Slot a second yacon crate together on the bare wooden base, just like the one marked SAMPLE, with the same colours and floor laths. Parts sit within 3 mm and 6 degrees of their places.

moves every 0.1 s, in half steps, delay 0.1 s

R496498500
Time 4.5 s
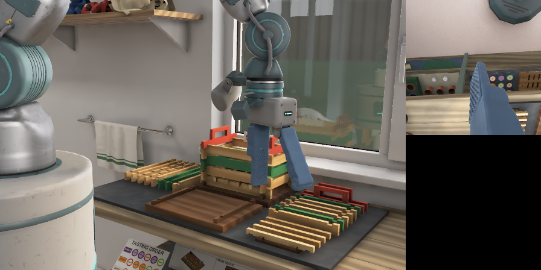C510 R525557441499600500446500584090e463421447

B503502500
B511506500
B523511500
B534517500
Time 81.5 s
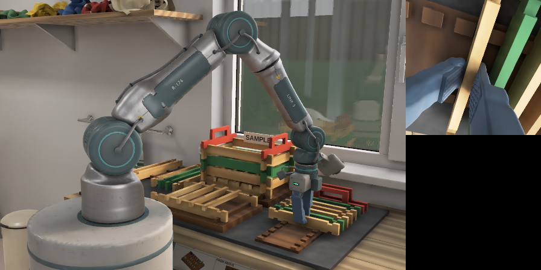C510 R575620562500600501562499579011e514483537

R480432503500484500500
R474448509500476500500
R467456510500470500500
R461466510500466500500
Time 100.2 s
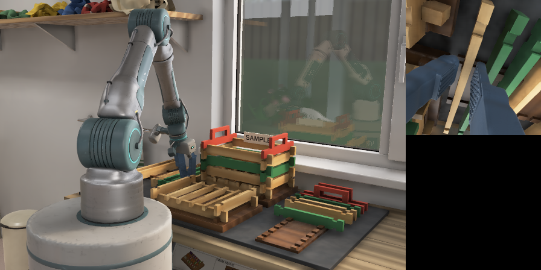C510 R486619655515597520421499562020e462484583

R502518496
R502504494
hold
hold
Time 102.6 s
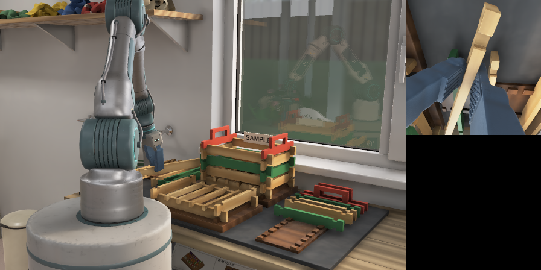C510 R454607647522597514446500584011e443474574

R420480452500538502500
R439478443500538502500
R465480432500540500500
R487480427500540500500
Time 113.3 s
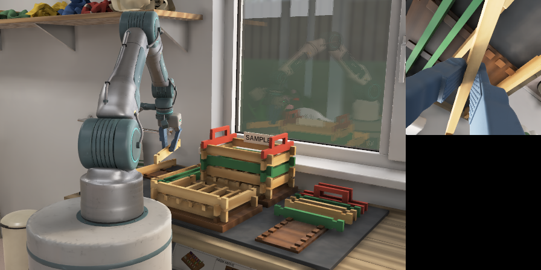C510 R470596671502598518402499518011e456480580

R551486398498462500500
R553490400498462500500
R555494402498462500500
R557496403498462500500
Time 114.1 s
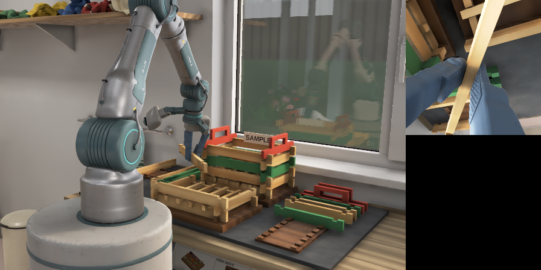C510 R493594633493598517407499463011e468466558

R565508427498462500500
R563510435498462500500
R557512443500462498500
R550514450500462498500
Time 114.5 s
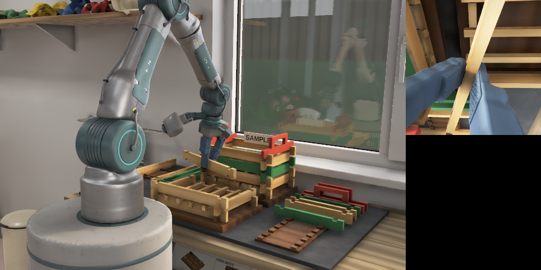C510 R505596621488598514419499442011e474466555

R542518460498462498500
R533520472498464498500
R519524483498476498500
R504524492
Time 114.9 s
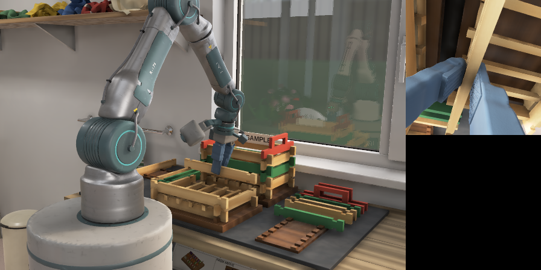C510 R513601614485598511437499422011e480468554

R498514498
R498502498
hold
hold
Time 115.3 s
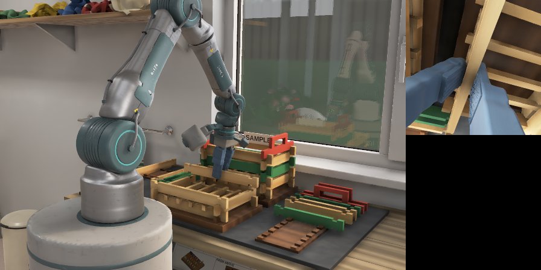C510 R513604613486598510438499421011e482470556

R498506498
R498516500
R498520500
R498518498
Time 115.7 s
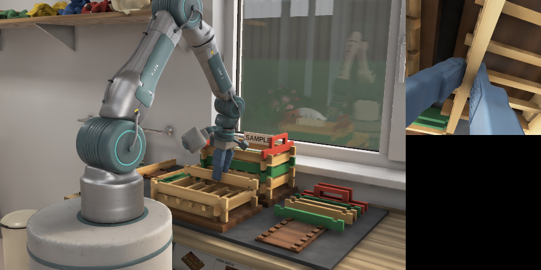C510 R513607613486598510438499421011e483471558

R498516498
R500514498
hold
hold
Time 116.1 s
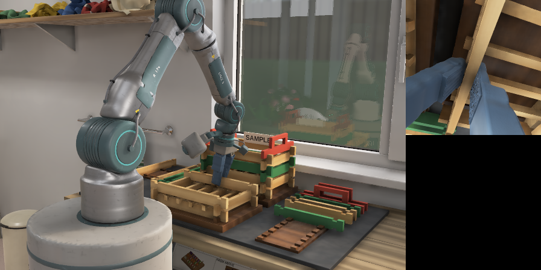C510 R513610614486598510438499421011e484473559

hold
hold
R498498496500500502510
R496498494500500502509
R496498494500500500500
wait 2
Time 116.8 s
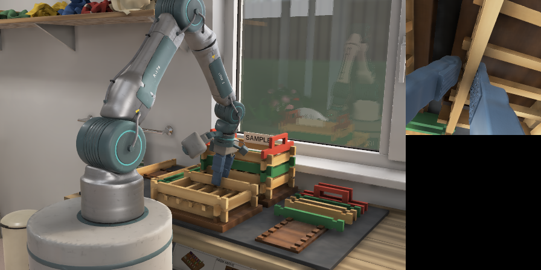C510 R513610613486598510438499421020e484472559

hold
hold
R500496498
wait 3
R498466498
R502436496
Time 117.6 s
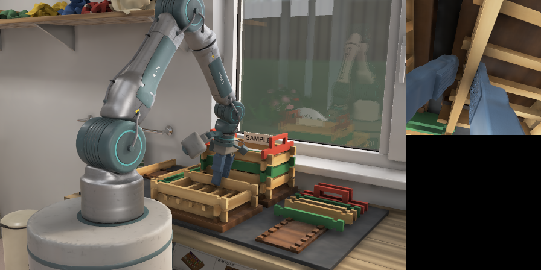C510 R513609613485598510438499421020e483472558

R521428481500500498500
R544444464498500498500
R566460449496500498500
R577472442496500496500
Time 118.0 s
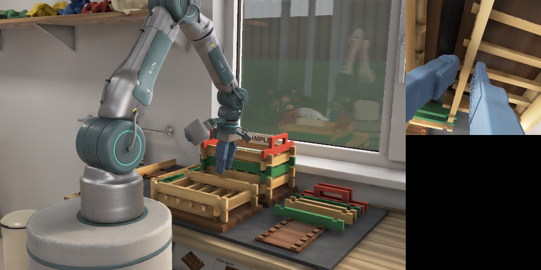C510 R517598610487599510438499421020e481467552

R583484436496500494500
R587494432494500494500
R589504430494500494500
R589514432494500494500
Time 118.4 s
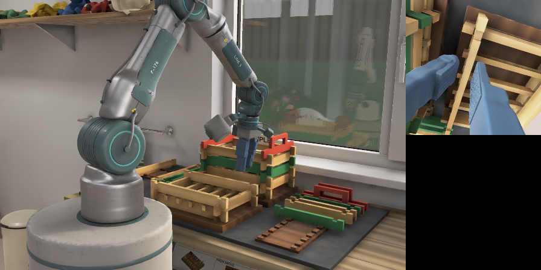C510 R534594598489599507438499421020e486467546

R589520432494500492500
R587524432494500492500
R587528434494500492500
R585532436494500494500
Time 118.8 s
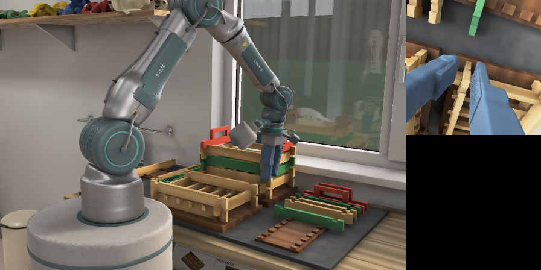C510 R553598584493600504438499421020e496471543

R583538438494500494500
R581542440496500492500
R573542445496500492500
R558540457
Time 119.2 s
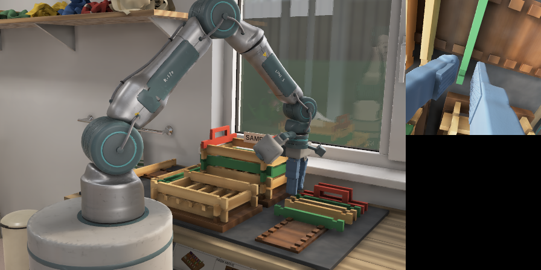C510 R572607570497600501438499421020e510480539

R533534476
R510528492
R498514500
R496504502498500498500
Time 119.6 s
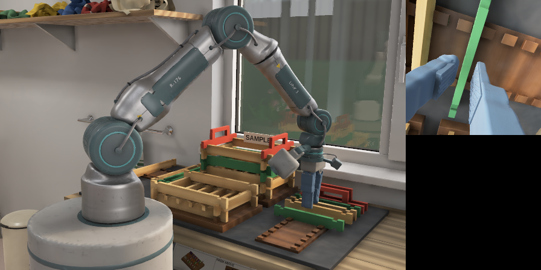C510 R579614565498600500438499421020e514484539

hold
hold
hold
hold
R498498502
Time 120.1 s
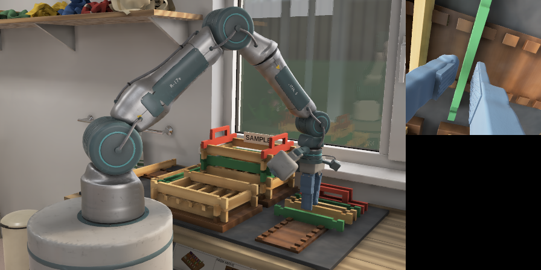C510 R579614565499600499438499421020e514484539

R496498502
R496498502
hold
hold
R498510500
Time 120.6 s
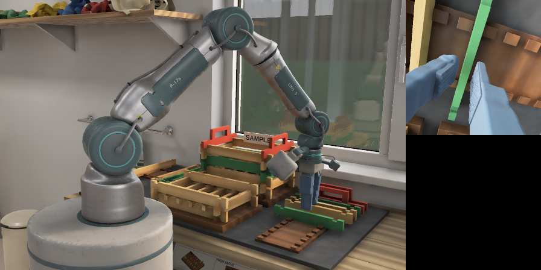C510 R578614566499600499438499421020e514484539

R498524500
R498538500
R498542500
R500534500
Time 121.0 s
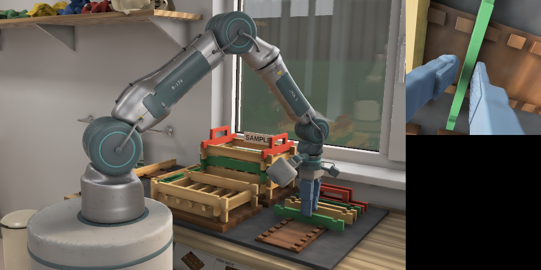C510 R578621566499600499438499421020e517488541

R500518502
R500504502
R498500502500500498500
R498498500500500498480
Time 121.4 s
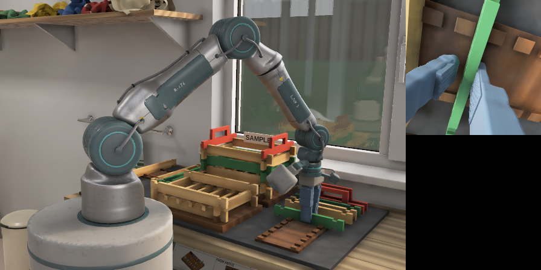C510 R579624566499600499438499421020e518490541

hold
hold
hold
hold
hold
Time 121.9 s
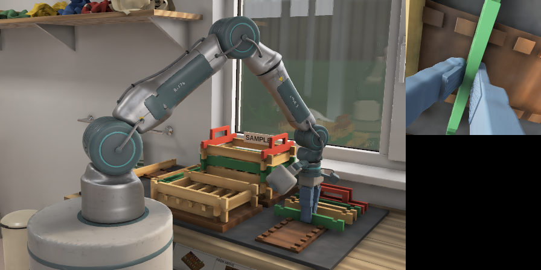C510 R579624566500600499438499421011e518489541

R498476500
R496456500500502500500
R490444502500508500500
R482450503500514500500
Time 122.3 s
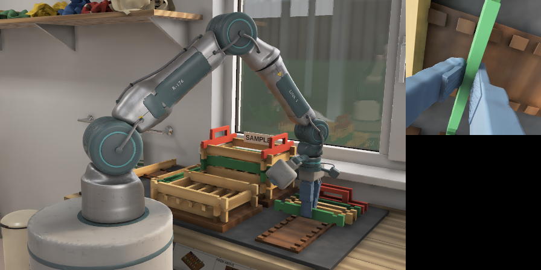C510 R578617566500600499436499423011e515485540

R474454507500522500500
R468456508500528500500
R461458510500532500500
R455462510500536502500
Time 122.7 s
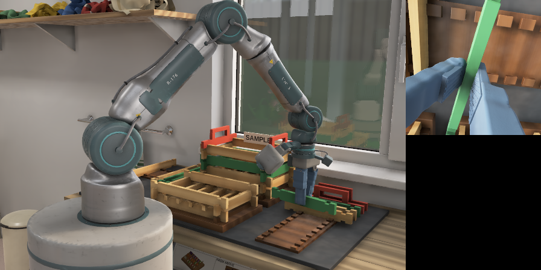C510 R572608568500600499423500436011e508479539

R451466510500538502500
R449466512502538500500
R445468513502538500500
R443470513500538502500
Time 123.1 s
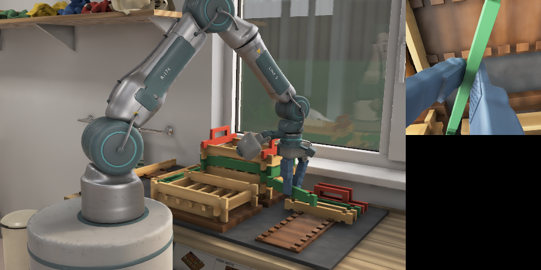C510 R562602570500600500408500460011e500472538

R441474513500538502500
R441476513500538502500
R441476513500538500500
R441478513500538500500
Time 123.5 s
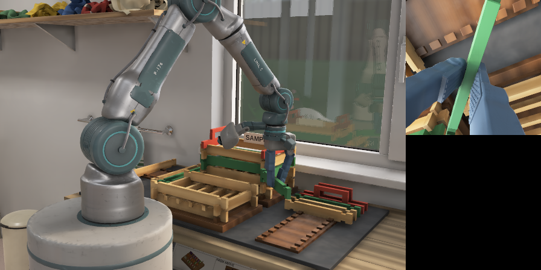C510 R551597573500600499401500487011e491467538

R441482513502538500500
R443484513502538502500
R445486511502538502500
R447488512500538502500
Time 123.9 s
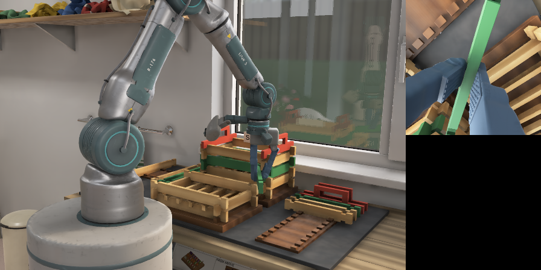C510 R539594576500600500401500515011e483463537

R451492512500538500500
R455496510500538500500
R460500508502538500500
R464502506502538502500
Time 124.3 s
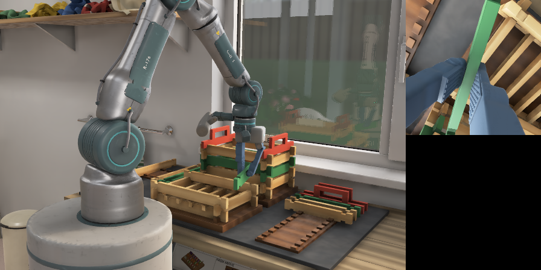C510 R530594578500600500409500542011e478460537

R470508505502538502500
R480512505500534500500
R488518501500522500500
R494522500
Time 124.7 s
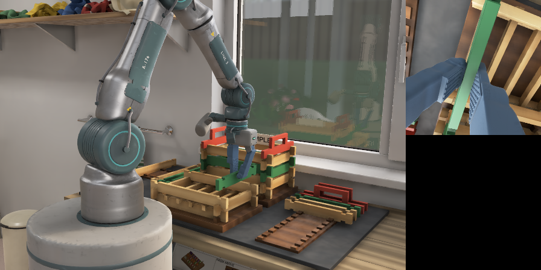C510 R526596579499600500421500561011e477460537

R498516498
hold
hold
hold
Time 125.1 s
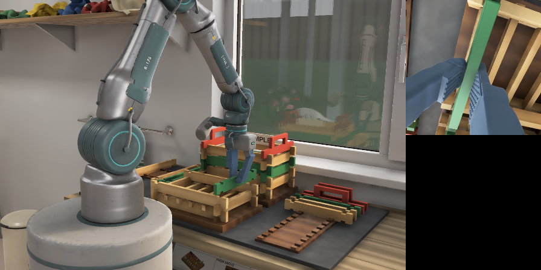C510 R525599579499600500422499562011e479461539

hold
hold
R500498498
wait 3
R500506498
R500514498
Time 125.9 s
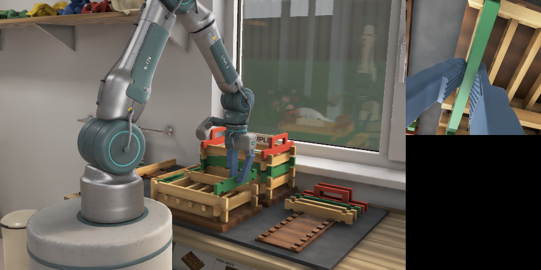C510 R526599579499600500421499562011e479462539

R498520498
R498520498
R498516500
R498514498
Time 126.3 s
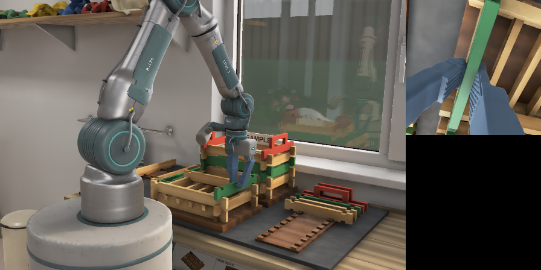C510 R526603579499600500421499562011e481463541

hold
hold
hold
R498498500500500500510
R496496502500500500509
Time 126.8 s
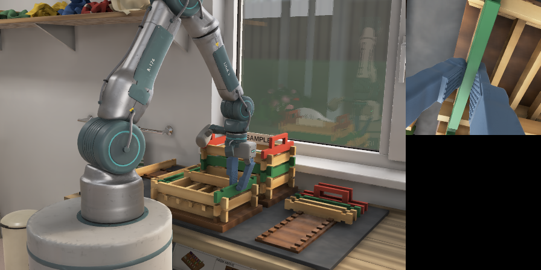C510 R526605579499600500421499562011e482464542

hold
hold
hold
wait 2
R498470498
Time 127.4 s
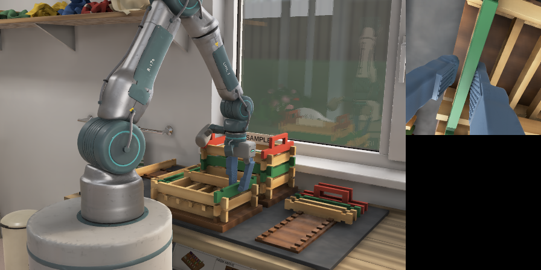C510 R525605579499600500421499562020e482464542

R502442498
R512434501500508500500
R528446505500516500495
R544458510500524500500
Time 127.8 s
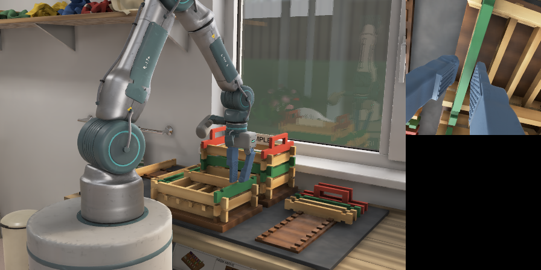C510 R527595579499600500424499565020e477460537

R553466513500530500500
R560474511500534500500
R563482513500536500500
R567488513500538500500
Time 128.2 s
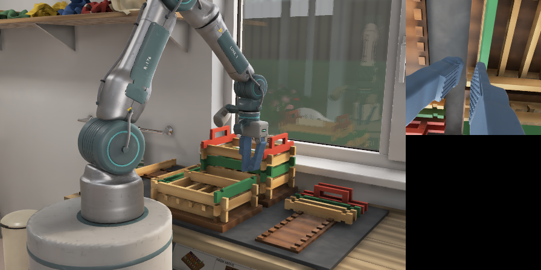C510 R537589582499600500437499578015e480462538

R571494513500538500500
R571498515500538498500
R571502515500538498500
R571504515500538498500
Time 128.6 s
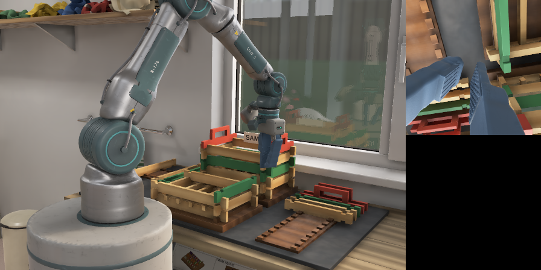C510 R553588586499600500464499593015e491468542

R571508515500538498500
R571510515500538498500
R571512513500538498500
R569514515500538498500
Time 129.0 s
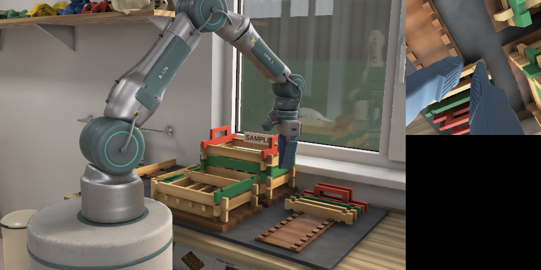C510 R569590589499600500491500600015e502476546

R569516515500538498500
R569518515500538498500
R569518513502538498500
R567520515502538498500
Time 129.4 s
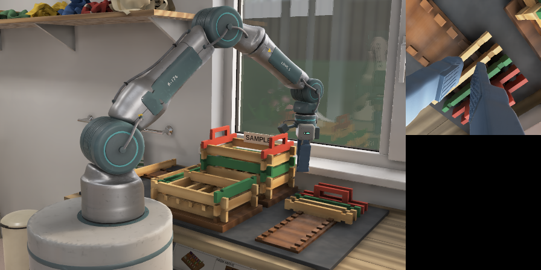C510 R582593592499600500515500599015e509484549

R565522515500538498500
R559524513500538498500
R556524511500538498500
R546524508500538496500
